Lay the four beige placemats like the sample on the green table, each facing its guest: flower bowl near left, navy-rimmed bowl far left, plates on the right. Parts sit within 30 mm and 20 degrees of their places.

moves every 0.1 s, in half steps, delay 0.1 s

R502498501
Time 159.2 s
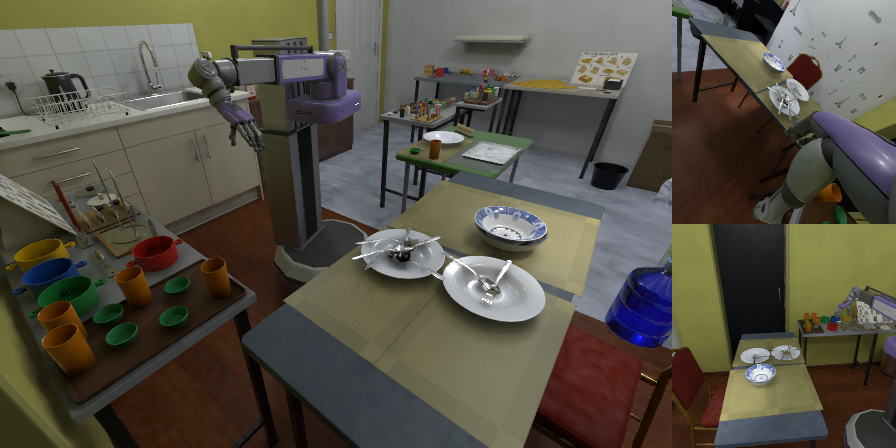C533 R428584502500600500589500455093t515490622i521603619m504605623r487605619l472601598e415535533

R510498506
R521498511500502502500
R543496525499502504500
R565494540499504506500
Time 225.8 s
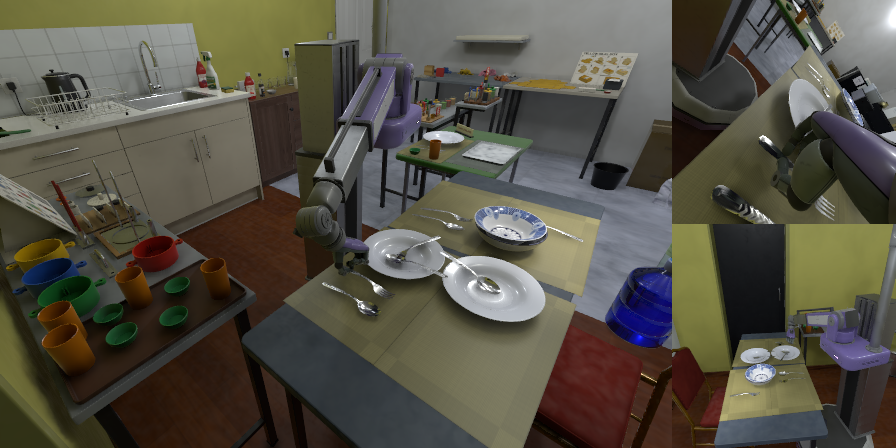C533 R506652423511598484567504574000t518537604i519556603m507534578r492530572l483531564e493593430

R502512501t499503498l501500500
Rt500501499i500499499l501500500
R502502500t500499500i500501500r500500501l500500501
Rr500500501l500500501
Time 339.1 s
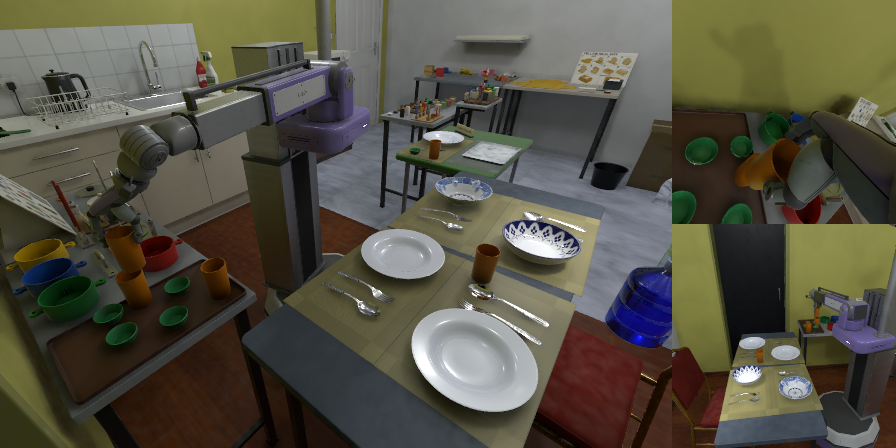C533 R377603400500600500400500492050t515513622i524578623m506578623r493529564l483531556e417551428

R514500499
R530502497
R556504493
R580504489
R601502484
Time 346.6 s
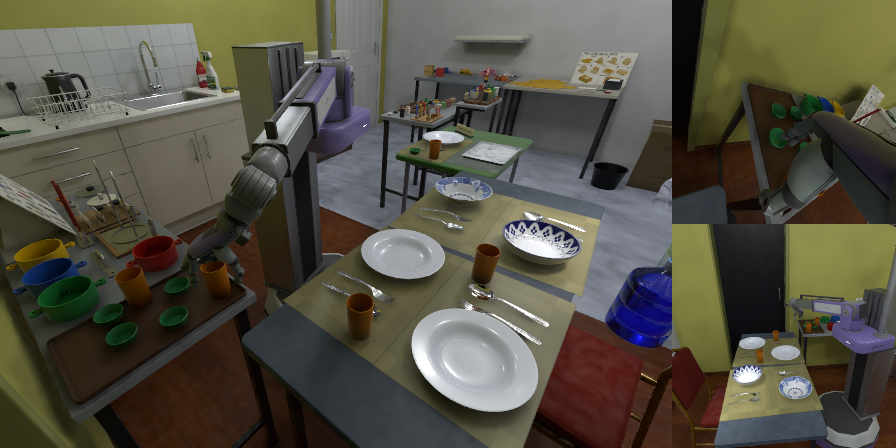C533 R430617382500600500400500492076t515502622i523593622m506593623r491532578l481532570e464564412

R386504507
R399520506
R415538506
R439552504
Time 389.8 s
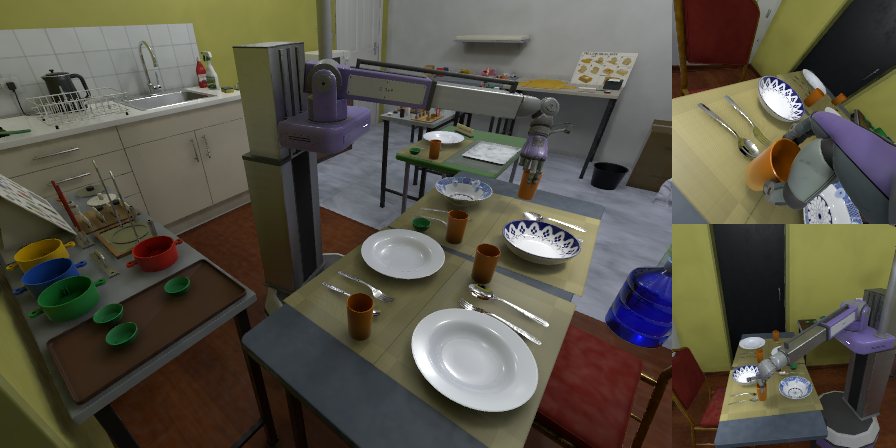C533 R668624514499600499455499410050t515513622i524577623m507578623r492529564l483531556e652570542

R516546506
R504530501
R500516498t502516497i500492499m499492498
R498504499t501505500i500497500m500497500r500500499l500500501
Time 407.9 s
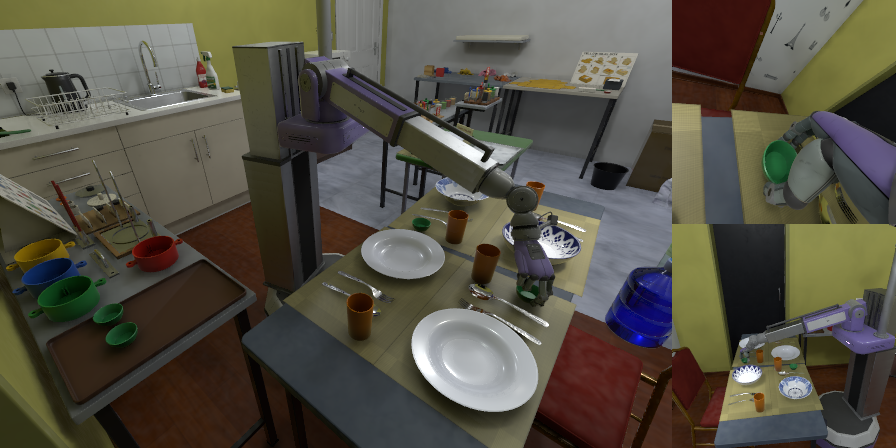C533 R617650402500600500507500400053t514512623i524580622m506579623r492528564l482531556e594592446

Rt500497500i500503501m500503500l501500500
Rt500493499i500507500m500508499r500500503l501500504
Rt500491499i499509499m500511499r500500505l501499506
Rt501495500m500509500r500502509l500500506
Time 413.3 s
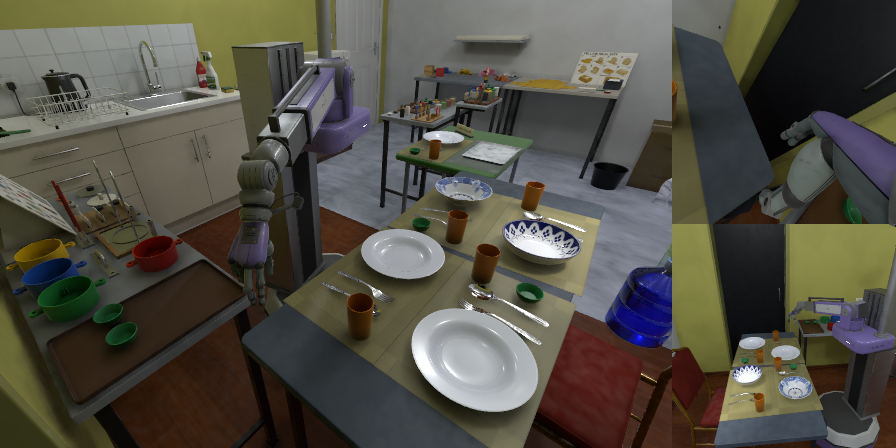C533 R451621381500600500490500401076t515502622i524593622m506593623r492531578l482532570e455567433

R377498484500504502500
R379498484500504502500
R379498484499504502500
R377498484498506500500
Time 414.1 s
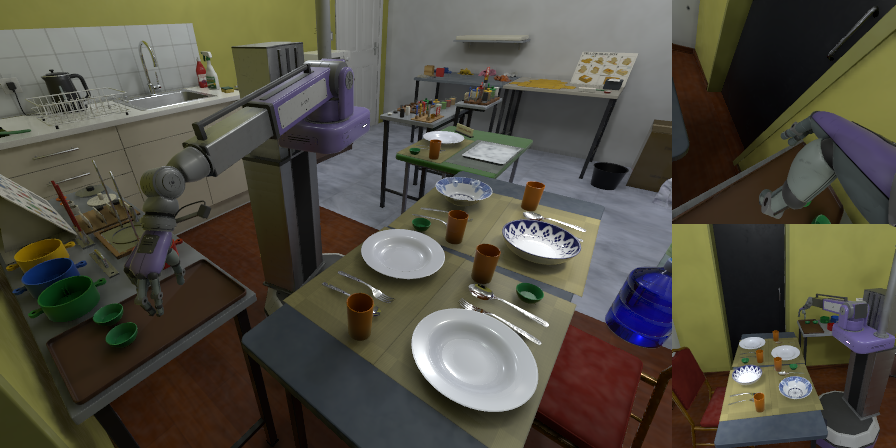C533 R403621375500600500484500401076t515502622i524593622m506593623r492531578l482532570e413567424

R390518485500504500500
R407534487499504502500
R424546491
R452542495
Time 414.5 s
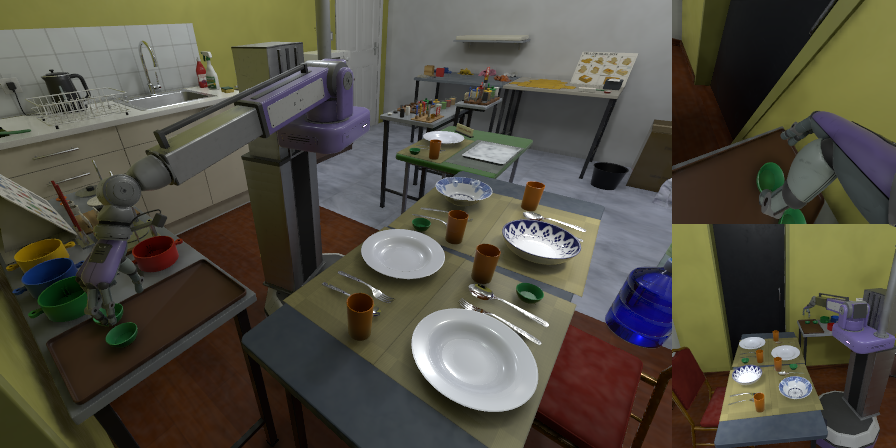C533 R382626372500600500482500402076t515502622i524593622m506593623r492531578l482532570e396573421

R472530496500502500500
R490516500
R498508500
hold
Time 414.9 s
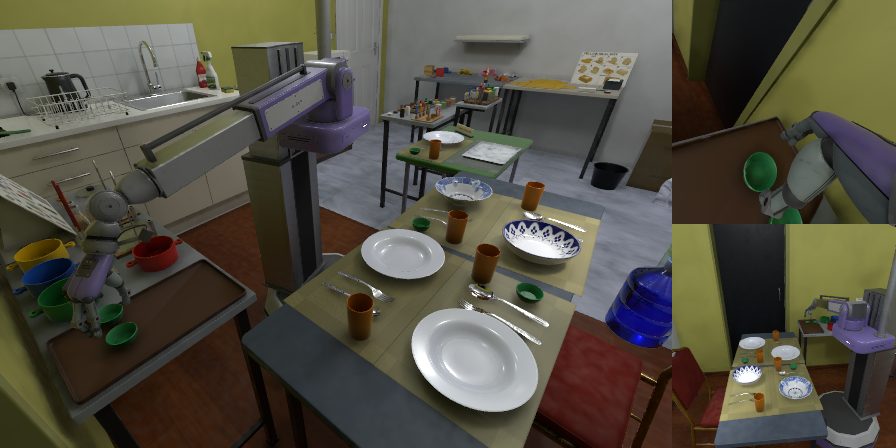C533 R376632372500600500481500402076t515502622i524593622m506593623r492531578l482532570e392577420

R502498500
hold
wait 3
R505496503
R507496502
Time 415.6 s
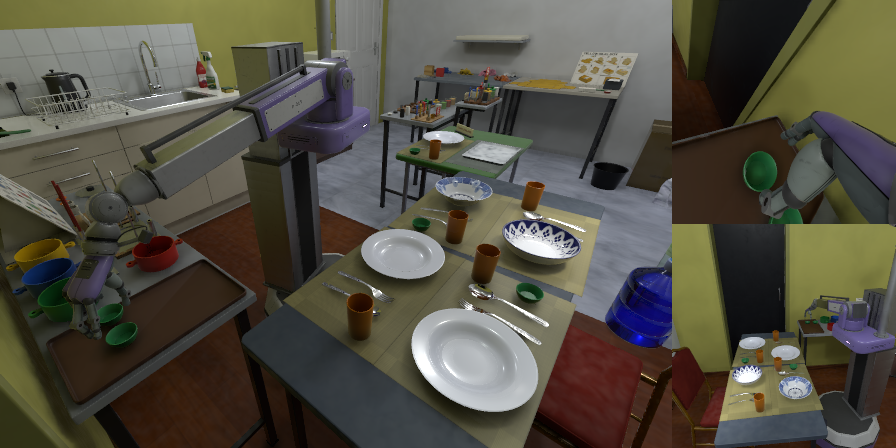C533 R376633372500600500481500402076t515502622i524593622m506593623r492531578l482532570e392577420

hold
hold
hold
R502506501
R502518501
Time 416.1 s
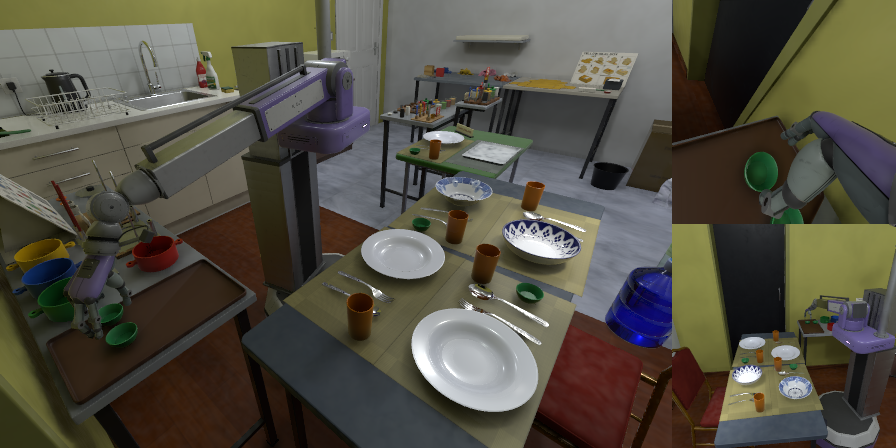C533 R376632372500600500481500402076t515502622i524593622m506593623r492531578l482532570e393578420

R504536501
R504546501
R504550501
R505548503
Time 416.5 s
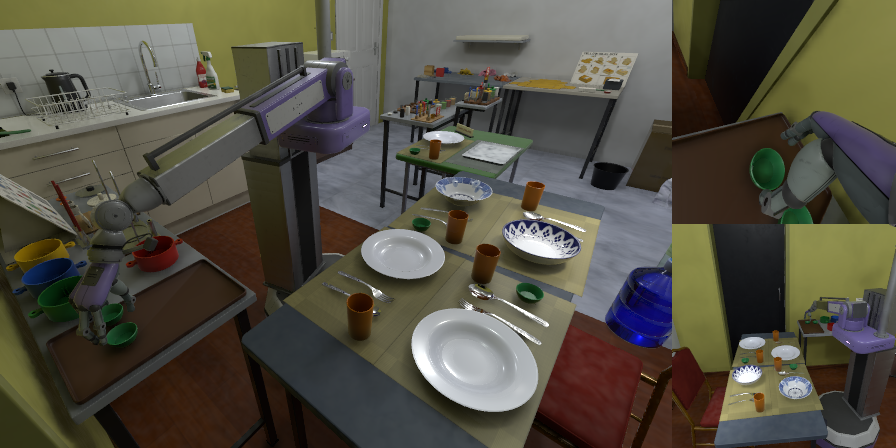C533 R377640372500600500481500402076t515502622i524593622m506593623r492531578l482532570e393585420

R502534501
R502522501
hold
hold
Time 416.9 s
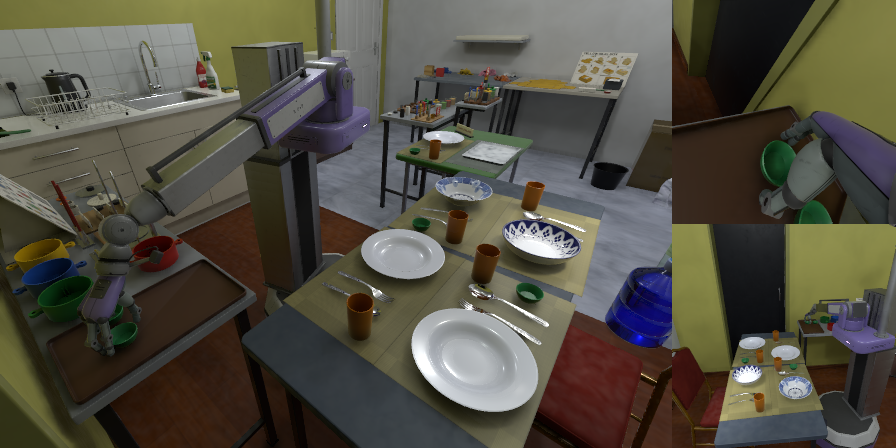C533 R377647372500600500481500402076t515502622i524593622m506593623r492531578l482532570e393590420

hold
Rt500504500i500496501m500497500
Rt500505500i500495501m500495500
R502498501t500505500i500495501
Rt500503500i500496500m500495500
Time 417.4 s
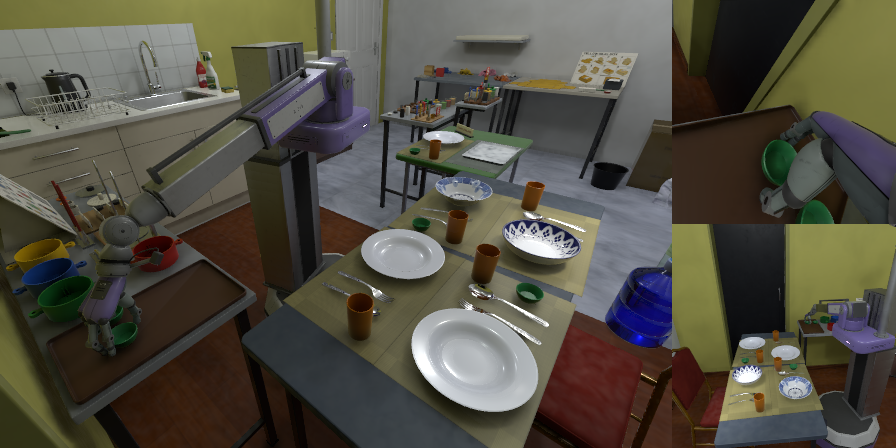C533 R377647372500600500481500402069t515506622i524589623m506590623r492531578l482532570e393590420

Rt500502500m500495500
Rt500502500i500497500m500495500
Rt500502500i500495500m500495500
Rt500503500i500494500m500495500
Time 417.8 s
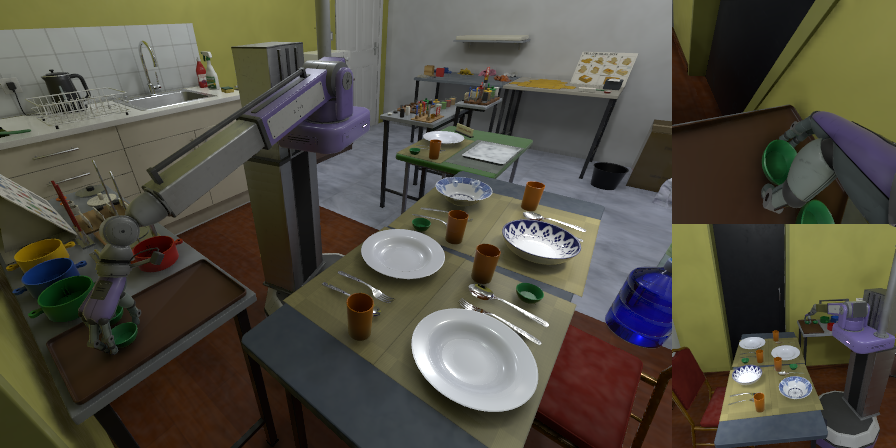C533 R377647372500600500481500402061t515509622i524585623m506584623r492531578l482532570e393590420

Rt500503500m500495500
Rt500504500i500495500m500494500
Rt500504500i500495500m500494500
Rt500500499i500499500m500499500
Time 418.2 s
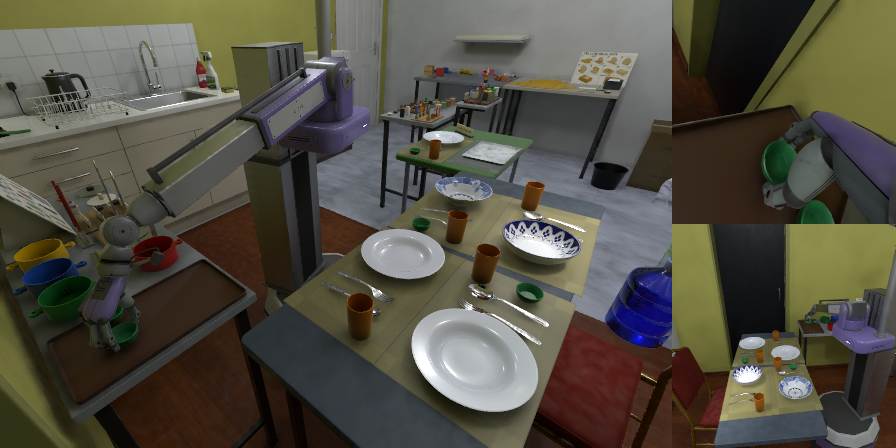C533 R377647372500600500481500402052t515511622i524579623m506578623r492531578l482532570e393590420

Rt500507499i499498500m500498499r500500499l501500500
Rt501514498i499496500m500495498r500499496l501499496
Rt501517498i499493500m500492498
Rt501515498i499492499r500499496l502499496
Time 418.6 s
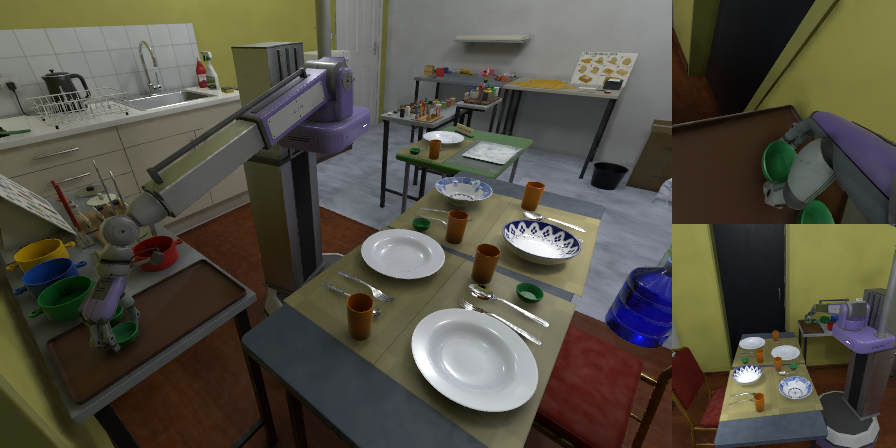C533 R377647372500600500481500402050t515514622i524579623m506578623r492531576l482532568e393590420

R502492501i499490499m500490498r500499496l502500496
R502484501t500515497r500499496l502500496
R502468501i500492499m500491498r500499496l501499496
R502448500r500499496l500499496
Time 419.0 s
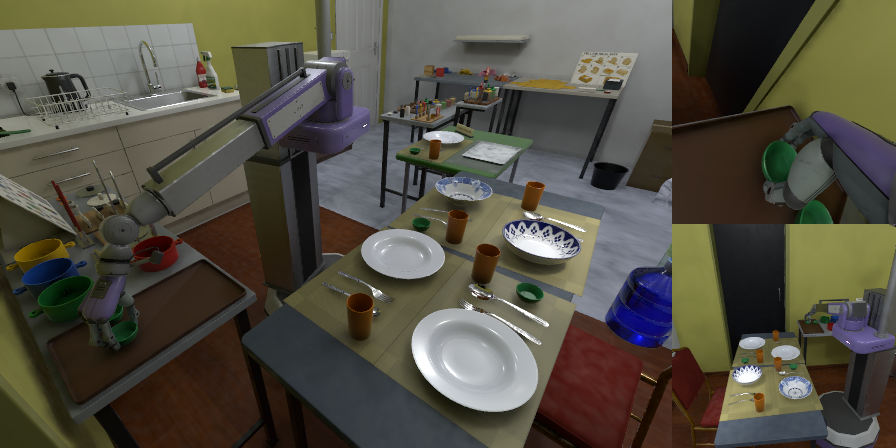C533 R377645372500600500481500402049t515513622i524578623m506577623r492530572l484531563e393588420

R502440500
R502448500r500499496l500500498
R502466501r500499496l500501498
R500484502
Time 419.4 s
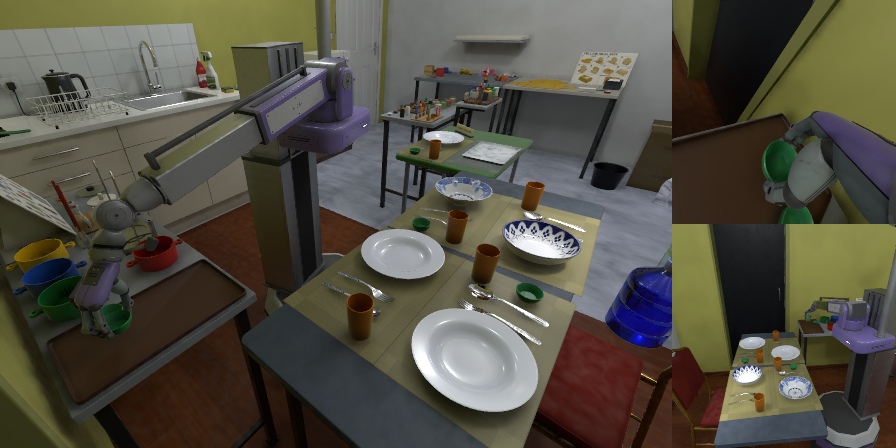C533 R377636372500600500481500402049t515514622i524577623m506577623r492528568l483530559e393580420

R500492502r500500497
hold
hold
R515498503r500501497l501500500
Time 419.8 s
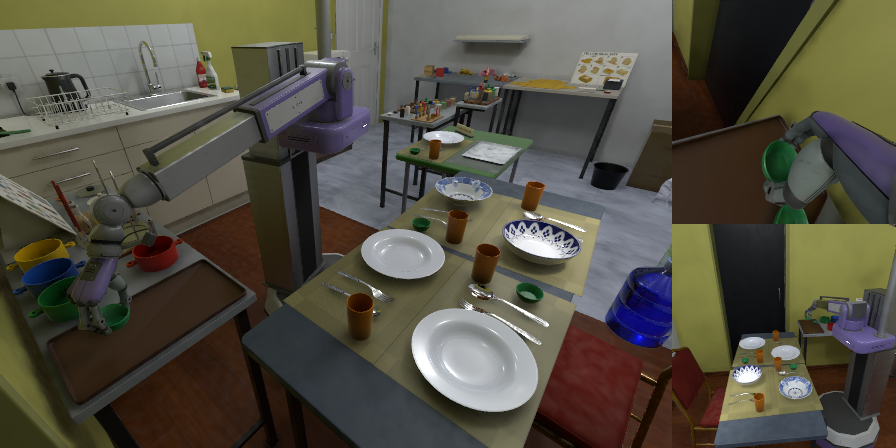C533 R377634372500600500481500402049t515514622i524577623m506577623r492528565l483531557e393579420

R530500507
R555500514
R574502519
R600504523
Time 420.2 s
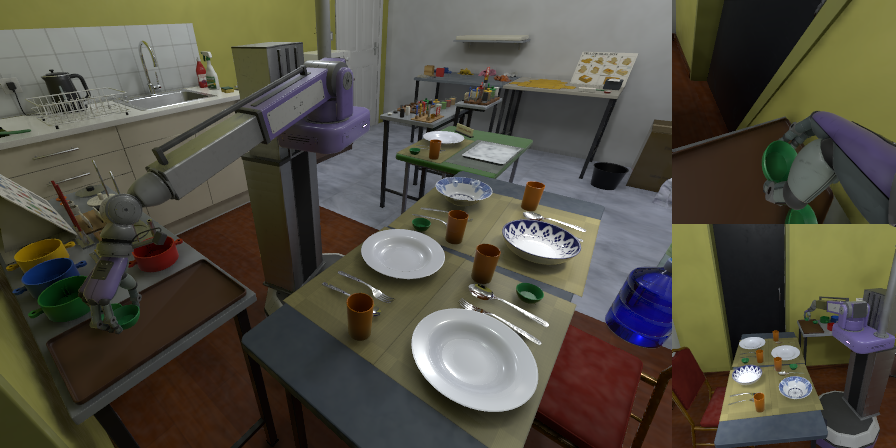C533 R386635374500600500481500402049t515514622i524577623m506577623r492529564l483531556e402579422

R615506526
R620506527
R620504527
R622504528
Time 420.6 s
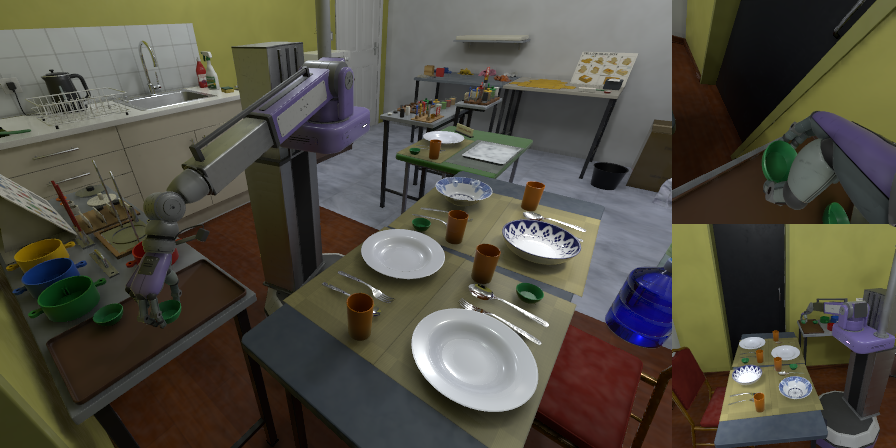C533 R409636379500600500481500402049t515514622i524577623m506577623r492529564l483531556e422580428

R622504528
R620506529
R620506527
R620506527
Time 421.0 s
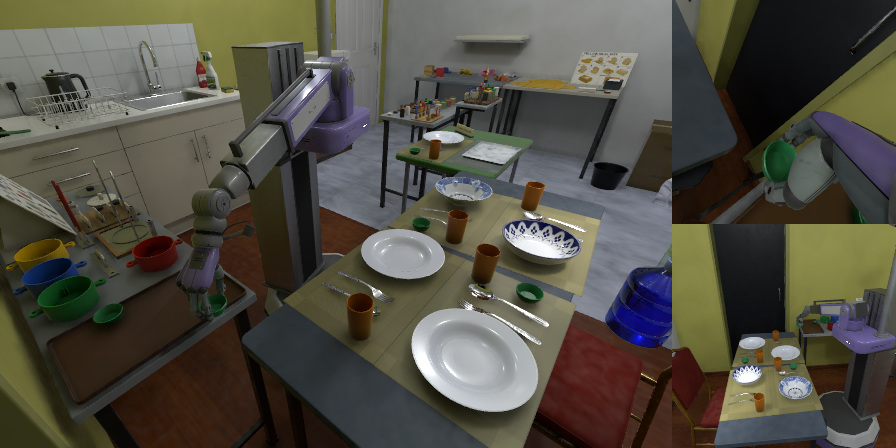C533 R429637383500600500481500402049t515514622i524577623m506577623r492529564l483531556e438581433

R620506529
R622506528
R618504527
R620504527
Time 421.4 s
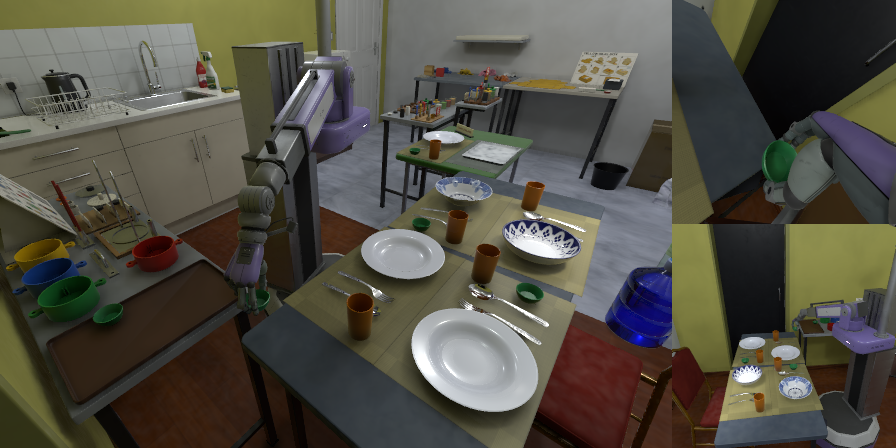C533 R456639389500600500481500402049t515514622i524577623m506577623r492529564l483531556e463581440

R620506529
R616510528
R605514526
R587522520
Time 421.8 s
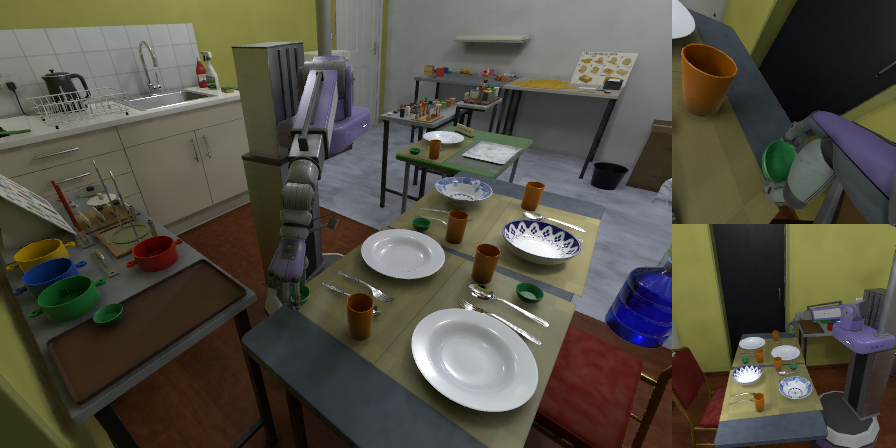C533 R476641393500600500481500402049t515514622i524577623m506577623r492529564l483531556e478582445

R565532515
R539538509t501515497
R517534504
R504526501
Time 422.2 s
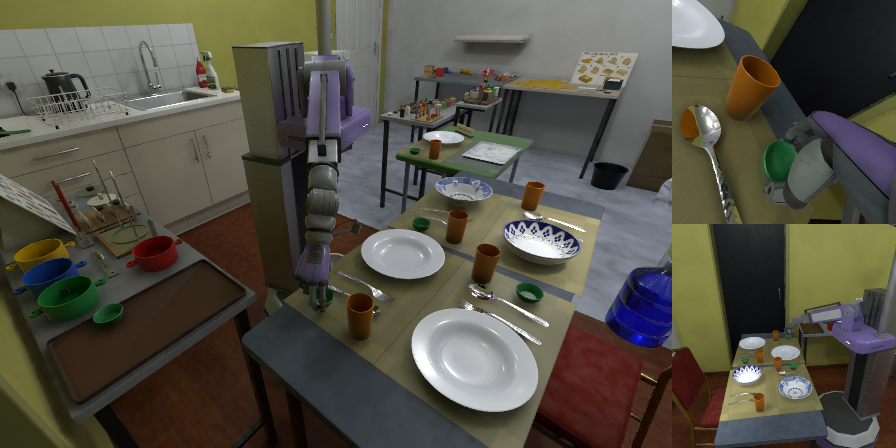C533 R488648396500600500481500402049t515514622i524577623m506577623r492529564l483531556e489588447

R500514500t501512498i499494500m500493499
Rt500504500i500498500m500498500r500500499
Rt500499500i500500499m500501500r500500501
Ri500500499r499500500
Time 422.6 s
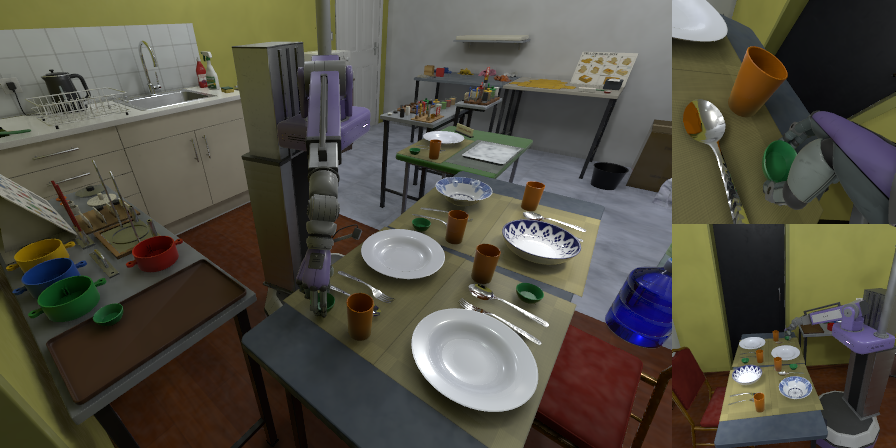C533 R488650396500600500481500402051t515512622i524579623m507578623r493529565l483531556e489590447

Ri500501500m500501500r500500499
Rt500499500r500500499
Rt500497500i500503501m500503500
Rt500493499i500507500m500508499r500500503l500499503
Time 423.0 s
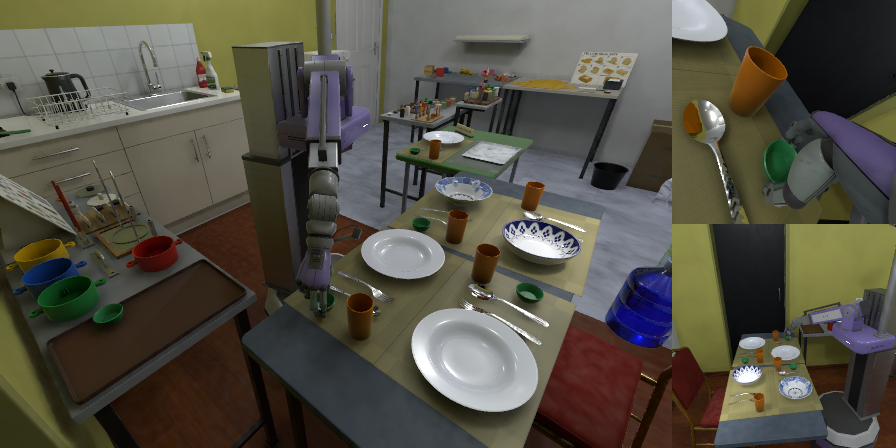C533 R487650396500600500481500402054t515511622i524580623m507580623r493529565l484531557e489590447

Rt500491499i499508500m500511499r499501506l499500505
Rt500494500i499508500m500509500l499501510
Rt499498500l499501507
Rr500501503l500500503
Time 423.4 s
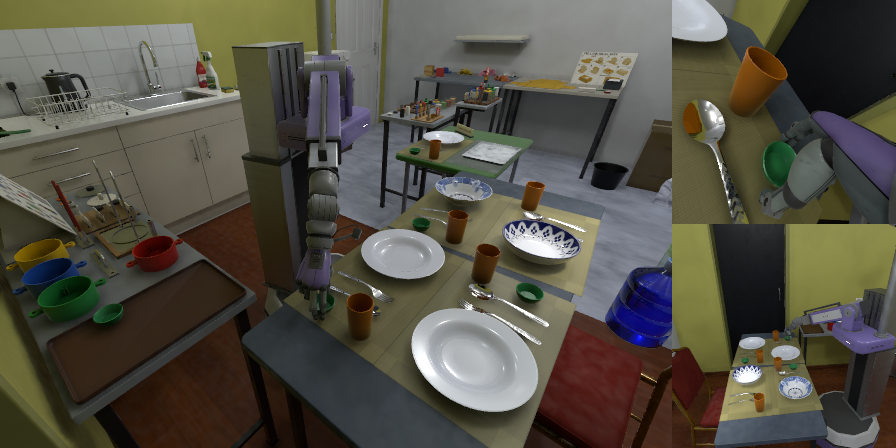C533 R487650396500600500481500402073t515503622i524590623m507591623r492530572l482531564e489590447

Rt500501500r500501503l500501502
Rr500501503l500501502
Rr499501503l500501502
Rr499501503l500501502
Rl500501502
Rr500500502
Rl501500503
hold
R500502500l500500501
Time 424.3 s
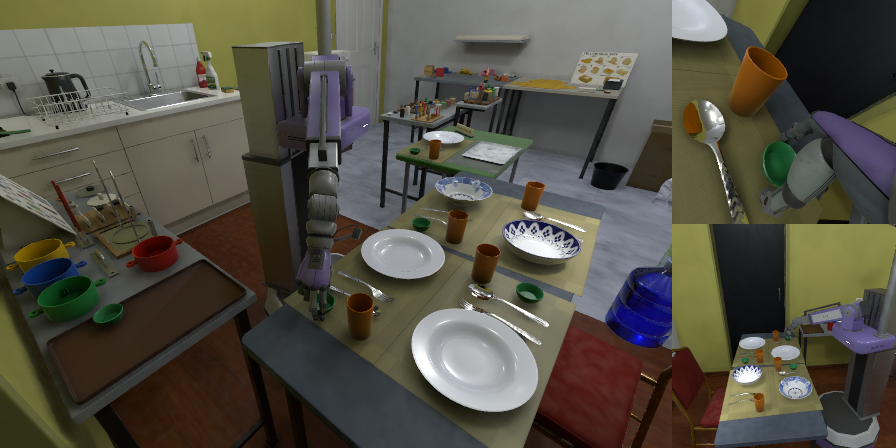C533 R487650396500600500481500402072t515504622i524591623m507591623r491531578l482532570e489590447

Rl500500501
R498500500
hold
hold
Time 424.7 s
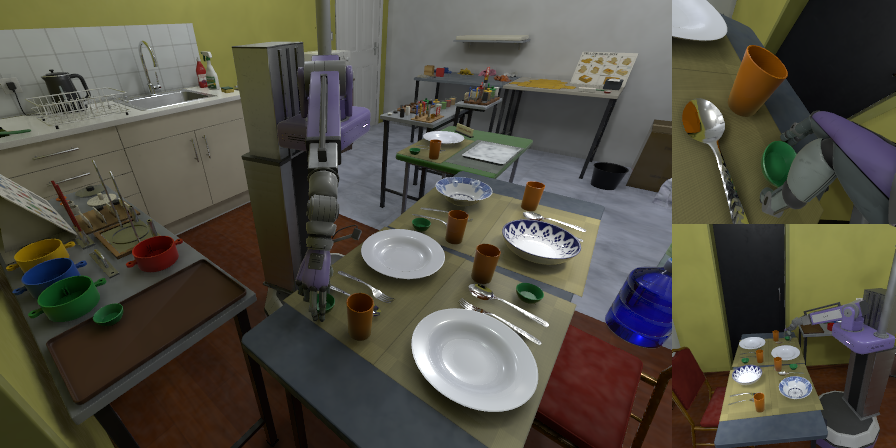C533 R487650396500600500481500402072t515504622i524591623m507591623r491531579l482532570e489590447

hold
R502490501
R500480500
R494468499
R481460498t500498500i500502500m500502500
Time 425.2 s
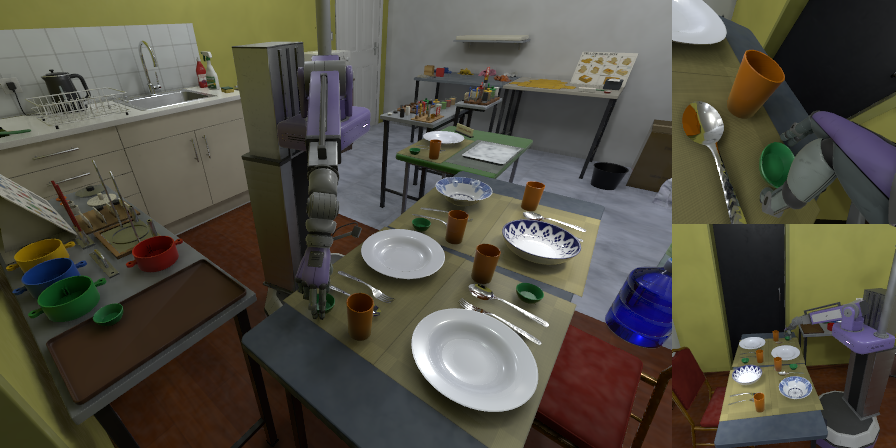C533 R487647396500600500481500402072t515504622i524591623m507591623r491531579l482532570e489587447

R460458497
R437460496
R410472495
R391484493
